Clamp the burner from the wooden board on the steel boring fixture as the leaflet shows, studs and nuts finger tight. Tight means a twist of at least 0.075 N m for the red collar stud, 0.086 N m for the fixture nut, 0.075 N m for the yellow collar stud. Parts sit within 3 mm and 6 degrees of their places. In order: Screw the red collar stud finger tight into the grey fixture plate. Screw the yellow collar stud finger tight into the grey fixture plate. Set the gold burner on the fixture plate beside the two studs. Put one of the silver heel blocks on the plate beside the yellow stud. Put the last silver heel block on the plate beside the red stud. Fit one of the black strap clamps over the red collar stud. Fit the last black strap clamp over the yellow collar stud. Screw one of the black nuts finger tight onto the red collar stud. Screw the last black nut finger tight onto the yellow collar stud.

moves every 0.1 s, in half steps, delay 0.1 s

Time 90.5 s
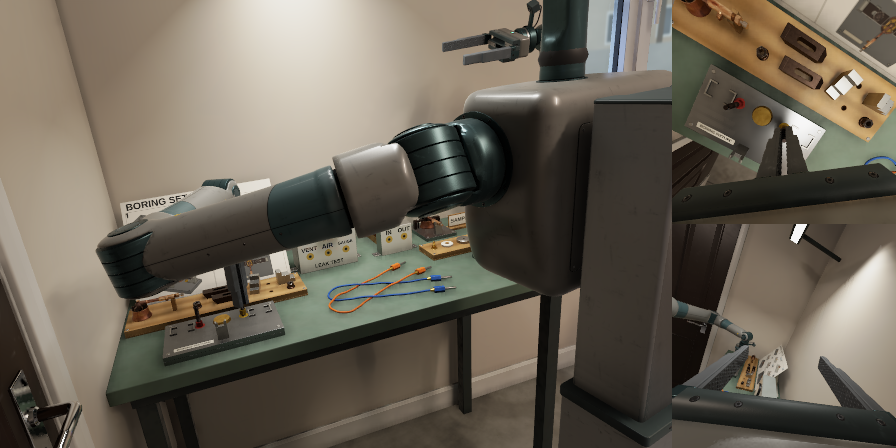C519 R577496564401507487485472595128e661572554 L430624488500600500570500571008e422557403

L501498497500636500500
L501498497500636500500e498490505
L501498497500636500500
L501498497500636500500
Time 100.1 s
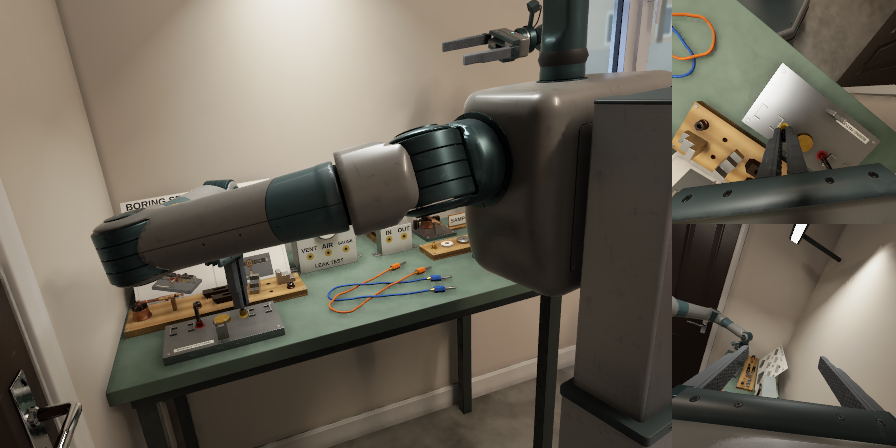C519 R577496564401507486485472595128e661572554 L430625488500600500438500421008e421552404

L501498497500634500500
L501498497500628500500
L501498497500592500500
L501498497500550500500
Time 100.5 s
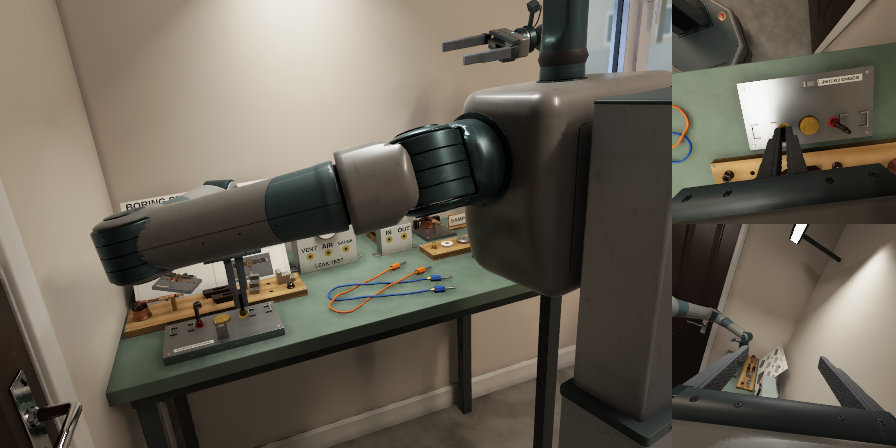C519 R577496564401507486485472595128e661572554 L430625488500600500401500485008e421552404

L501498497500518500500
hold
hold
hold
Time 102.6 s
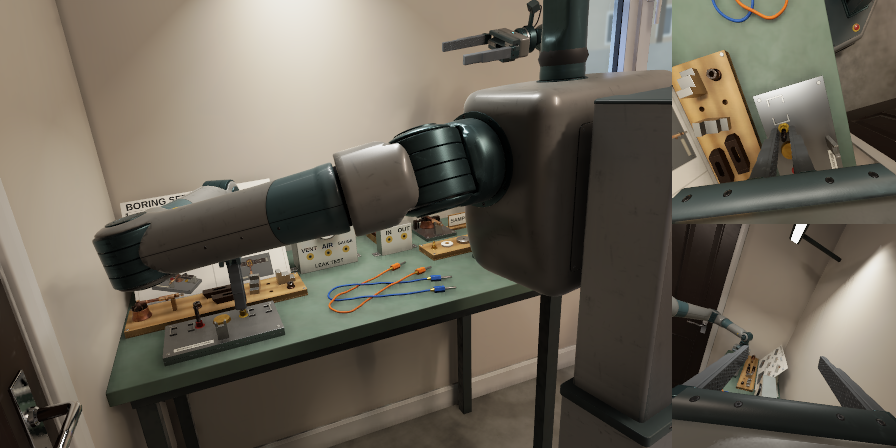C519 R576496564401507486485472595128e661572554 L430625488500600500536500407019e422554404

L501498497500366500500
L501498497501366502500
L502500499501366502500
L502498499500364500500
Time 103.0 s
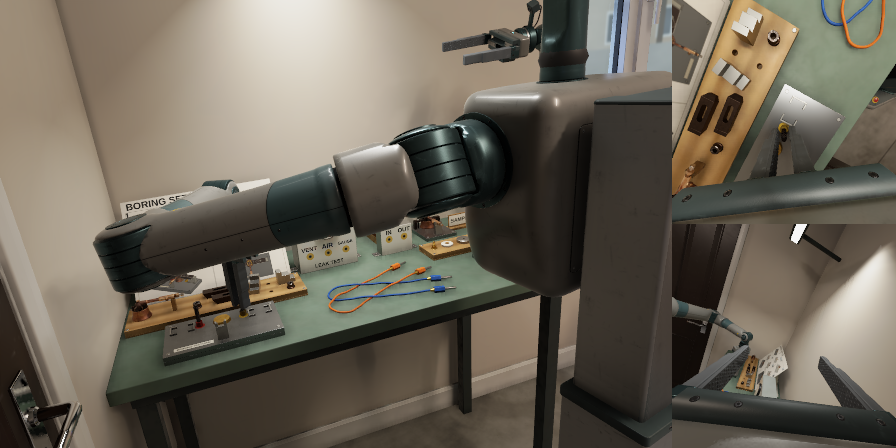C519 R576496564401507486485472595128e661572554 L430625488500600500591500458019e422555403

L502498499500364500500e501506504
L501498497500364500500
L502498499500366500500
L502498499500366500500
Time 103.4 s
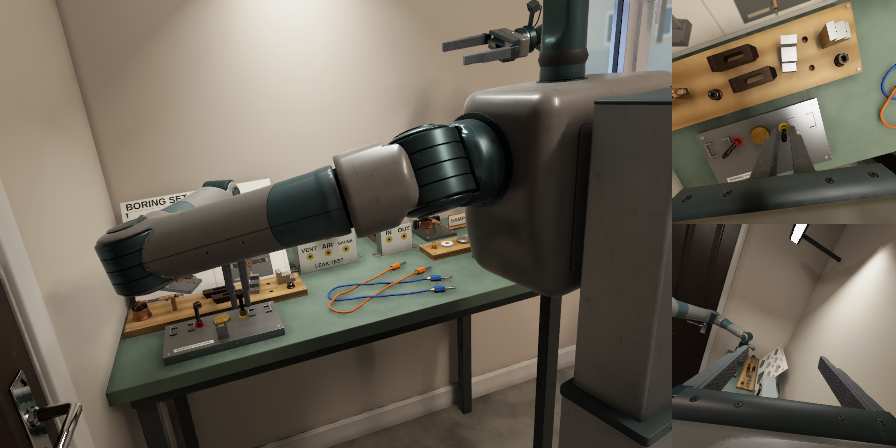C519 R576496564401507486485472595128e661572554 L430625488500600500594500535019e422556403

L502498499500366500500
L501498497500364500500
L501498497501364502500e501506504
L501498497501364502500
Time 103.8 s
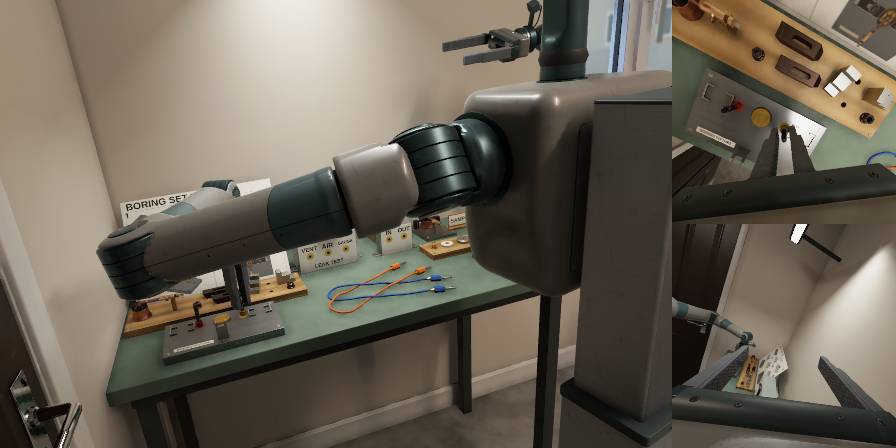C519 R576496564401507486485472595128e661572554 L430625488500600500543500590019e422558403

L502498499500366500500
L502498499500366500500
L502498499500366500500
L501498497500364500500
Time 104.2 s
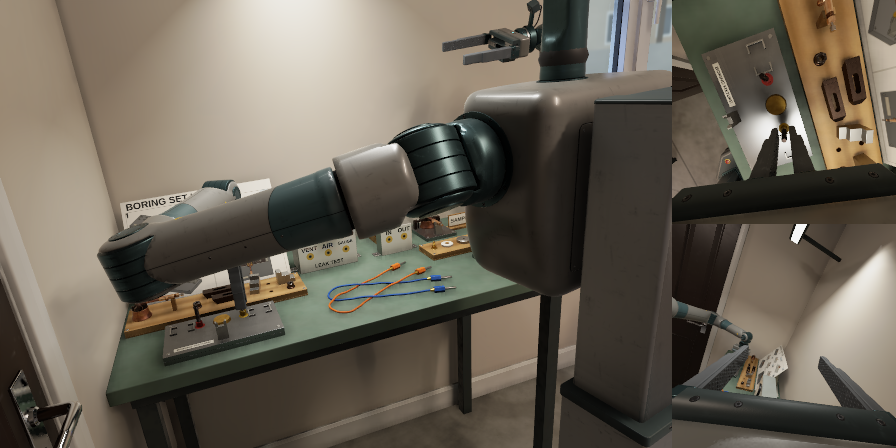C519 R577496564401507486485472595128e661572554 L430625488500600500467500595019e423559403

L502498499500364500500e501508504
L501498497500388500500
L501498497500430500500
L499498498500468500500
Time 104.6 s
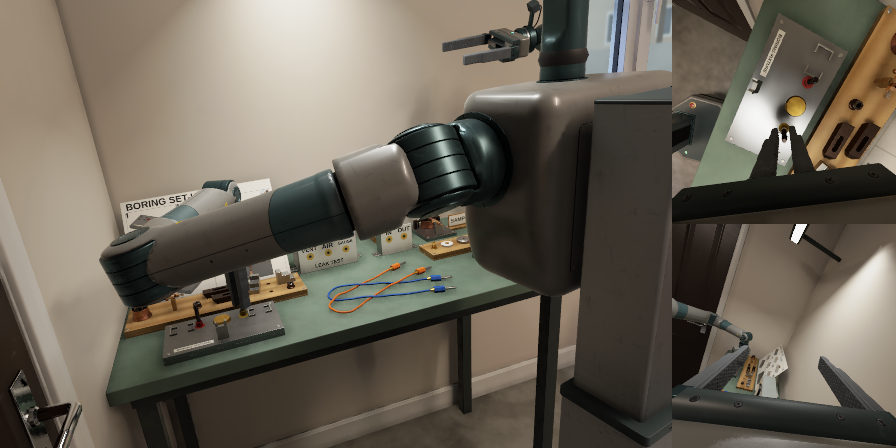C519 R576496564401507486485472595128e661572554 L430625488500600500413500550019e423560403

hold
L502498499500498500481
L502498499
hold
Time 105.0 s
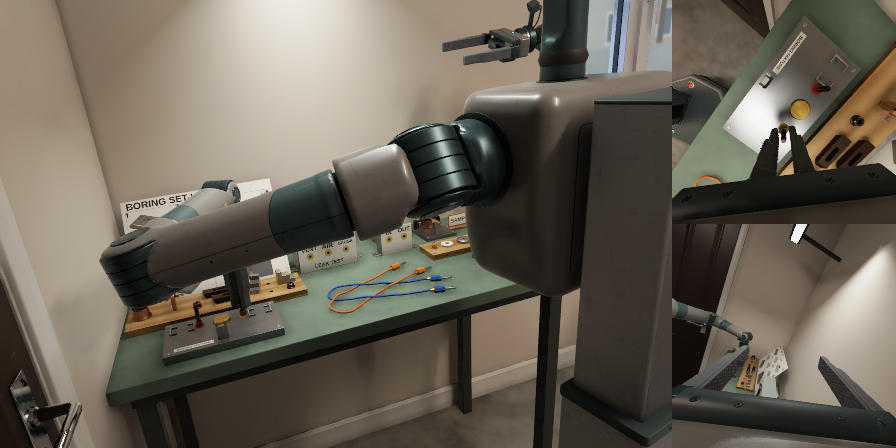C519 R576496564401507486485472595128e661572554 L430625488500600500409500542008e423560403

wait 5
L502498499
hold
hold
L502498499500546500500
L502498499500592500500
L502498499500630500500
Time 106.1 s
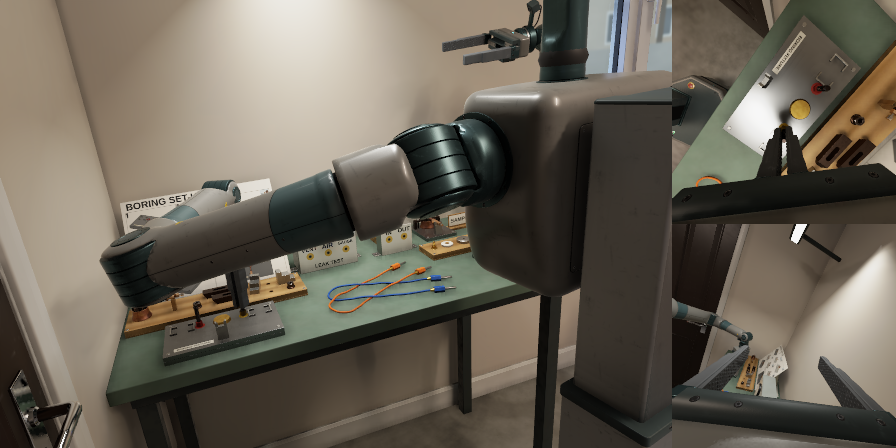C519 R576496564401507486485472595128e661572554 L430625488500600500420500560008e423560403

L502498499500640500500
L502498499500644500500
L502498499500644500500e498488505
L502498499500644500500
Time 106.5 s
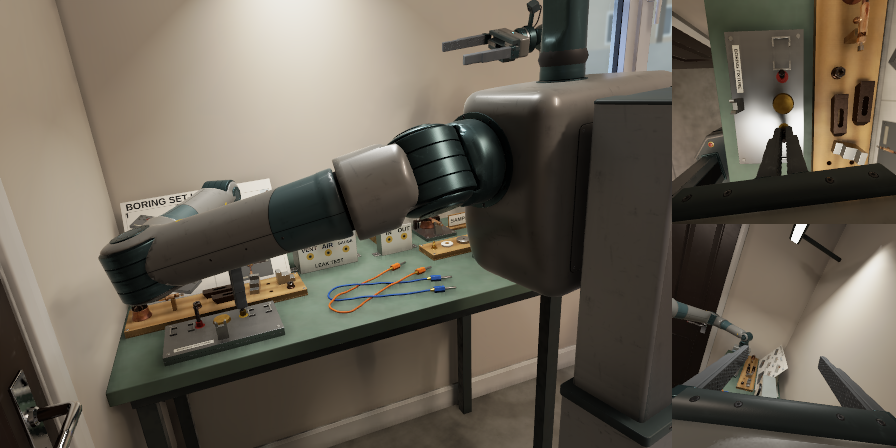C519 R576496564401507486485472595128e661572554 L430625488500600500479500598008e423559404

L502498499500644500500
L502498499500644500500
L502498499500646500500
L502498499500646500500
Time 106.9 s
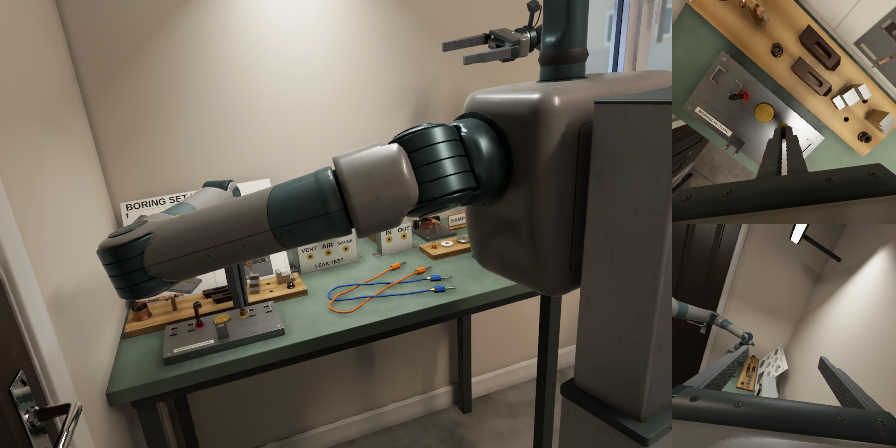C519 R576496564401507487485472595128e661572554 L430625489500600500557500582008e422557404

L502498499500644500500
L502498499500644500500
L502498499500644500500e498488505
L501498497500644500500
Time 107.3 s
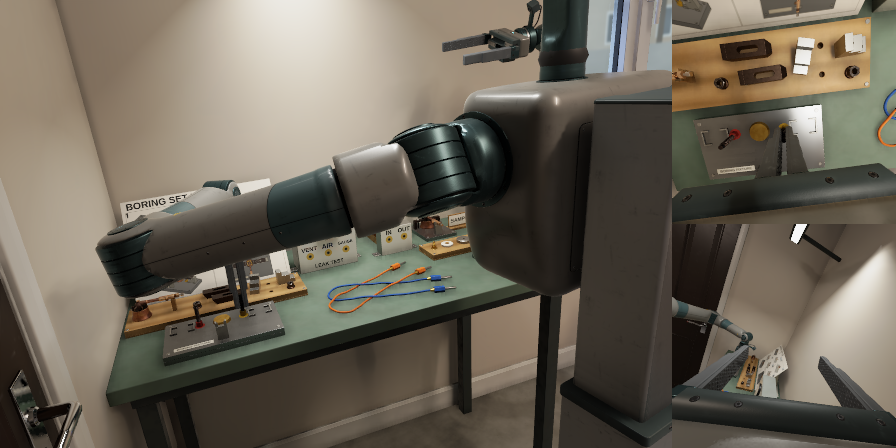C519 R576496564401507486485472595128e661572554 L430625489500600500599500513008e422556404

L501498497500644500500
L501498497500644500500
L501498497500646500500
L501498497500646500500
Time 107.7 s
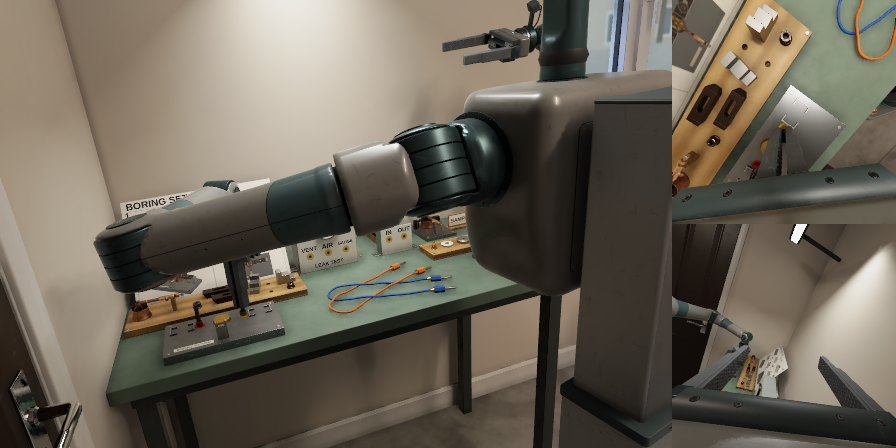C519 R577496564401507486485472595128e661572554 L430625489500600500576500435008e422554404

L502498499500646500500
L502498499500644500500
L500498500500644500500
L500498500500644500500e498492507
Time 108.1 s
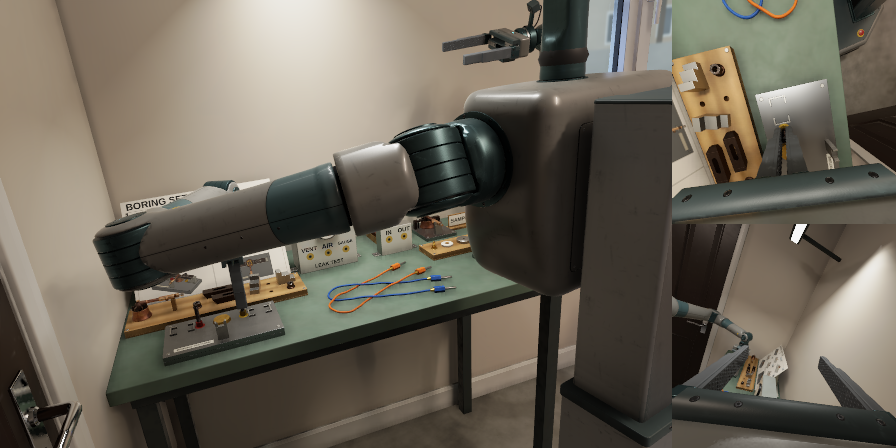C519 R577496564401507486485472595128e661572554 L430625488500600500503500400008e422554404

L500498500500644500500
L500498500500644500500
L500498500500644500500
L500498500500646500500
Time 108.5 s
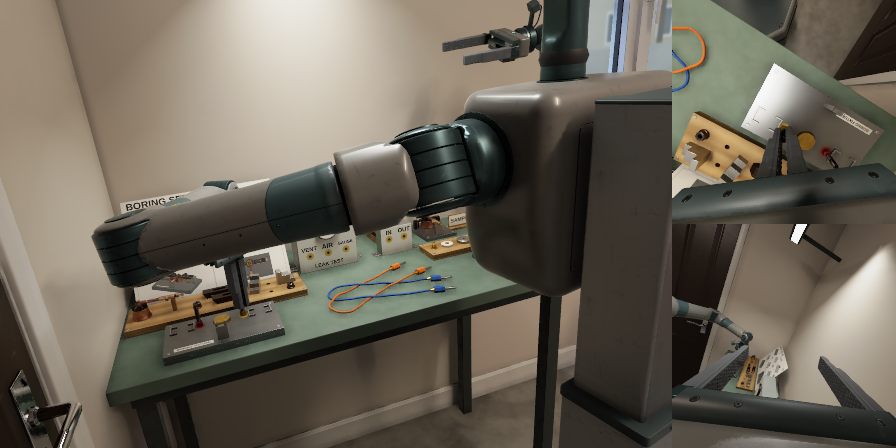C519 R576496564401507486485472595128e661572554 L430625488500600500429500430008e421552404

L500498500500638500500
L500498500500598500500
L502498499500554500500
hold
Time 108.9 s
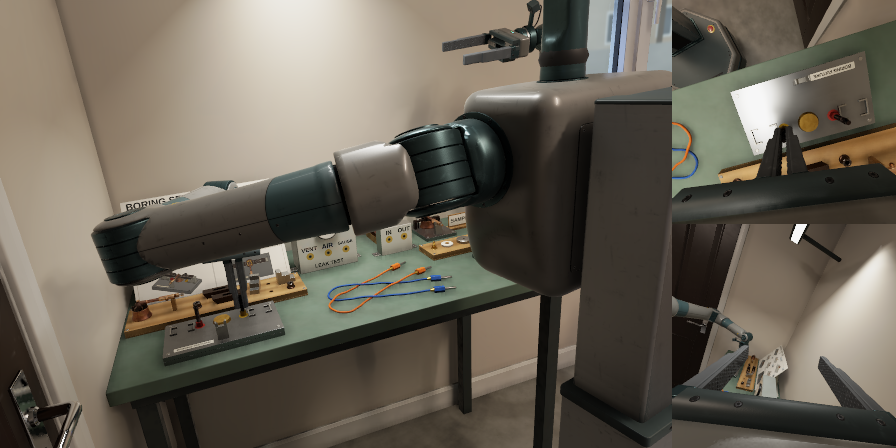C519 R576496564401507486485472595128e661572554 L430625488500600499400500493008e421552404

hold
hold
hold
L502498499502500499515
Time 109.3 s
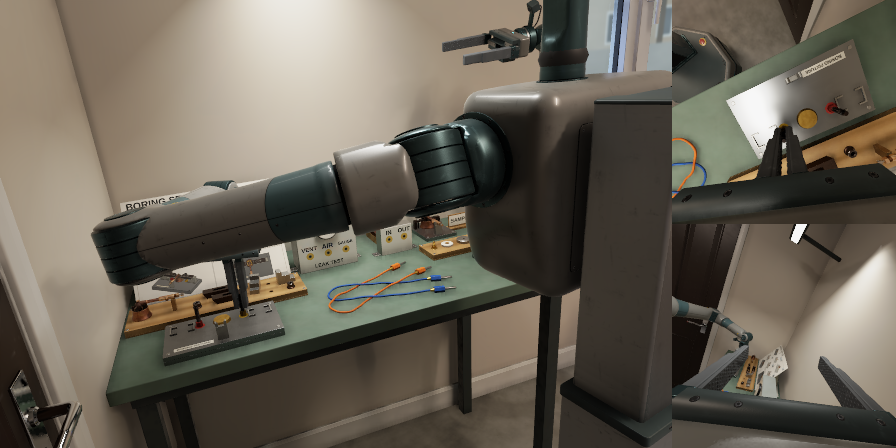C519 R576496564401507486485472595128e661572554 L430625488500600499400500498008e421552404

hold
hold
hold
L502498499500474500500e499494509
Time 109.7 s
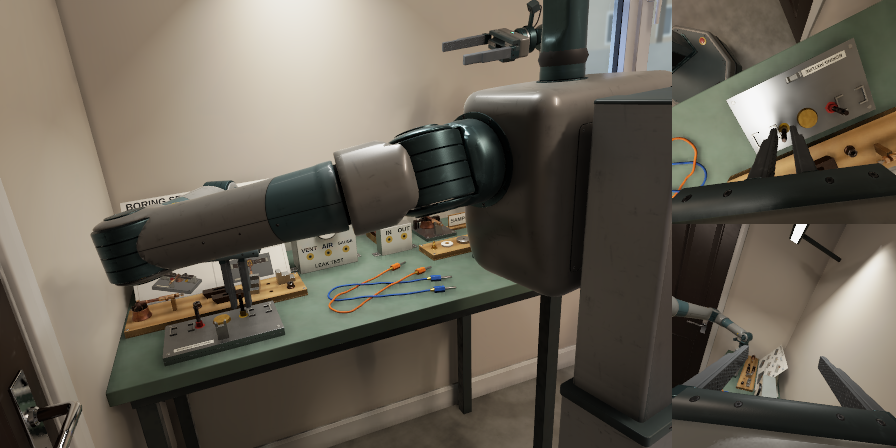C519 R577496564401507486485472595128e661572554 L430625488500600500400500498023e421552404

L500498500500430500500
L500498500500390500500
L501498497500366500500
L501498497500358500500
